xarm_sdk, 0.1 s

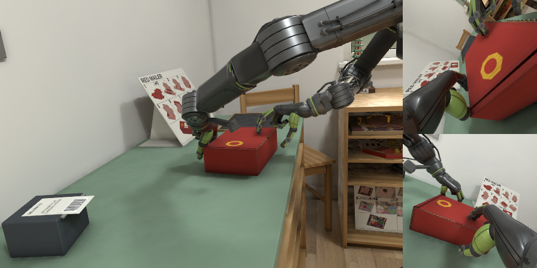R 432 -32 849, 49 22 -84, 87 -16 47, 69, tips 15 6 124, 24 87 125, 6 93 125, -10 41 66, -22 39 59. L 622 52 831, 35 -23 -91, 6 97 -23, 46, tips 15 -17 125, 24 -77 126, 6 -77 125, -10 -40 66, -21 -39 60. Base. Camera 244 954 1132, 38 -89 -25, -93 -37 -10
right.set_servo_cartesian([431.9, -31.7, 849.4, 150.8, -15.7, 88.2])
right.set_gripper_position(612)
right.move_thumb(15.1, 6.1, 124.4)
right.move_index(23.7, 87.0, 125.4)
right.move_middle(5.9, 93.5, 125.2)
right.move_ring(-9.7, 40.5, 65.5)
right.move_little(-21.8, 39.1, 59.2)
left.set_servo_cartesian([621.9, 51.6, 831.0, -165.8, 20.7, -178.2])
left.set_gripper_position(403)
left.move_thumb(14.9, -16.6, 124.7)
left.move_index(23.9, -77.2, 125.7)
left.move_middle(6.4, -77.2, 125.3)
left.move_ring(-9.5, -39.7, 65.9)
left.move_little(-21.4, -39.0, 59.9)
base.move(0.0, 0.0, 0.0)

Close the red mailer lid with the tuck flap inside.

right.set_servo_cartesian([429.9, -31.2, 839.2, 147.8, -15.9, 89.1])
right.set_gripper_position(591)
right.move_thumb(15.2, 7.0, 124.5)
right.move_index(23.7, 86.3, 125.3)
right.move_middle(6.0, 88.3, 125.1)
right.move_ring(-9.7, 40.5, 65.6)
right.move_little(-21.7, 39.2, 59.3)
left.set_servo_cartesian([632.0, 51.3, 847.5, -165.8, 20.7, -178.2])
left.move_thumb(15.0, -16.0, 124.9)
left.move_index(24.0, -76.8, 125.7)
left.move_middle(6.4, -77.8, 125.2)
left.move_ring(-9.5, -39.6, 65.8)
left.move_little(-20.4, -39.0, 59.5)
